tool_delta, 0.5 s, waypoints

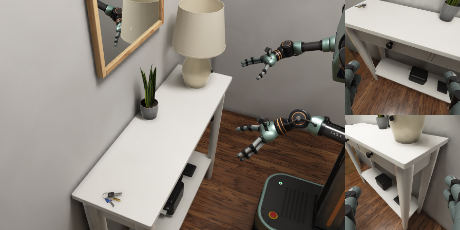R 445 962 1571, -86 38 -35, -38 -2 92, 126, tips 0 -75 146, 12 74 147, -12 74 147. L 278 896 935, -81 59 8, 9 -3 100, 126, tips 0 75 145, 12 -74 147, -12 -74 147. Camera 984, 1 63 77, 100 -2 0

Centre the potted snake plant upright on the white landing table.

R479500508 L482500513
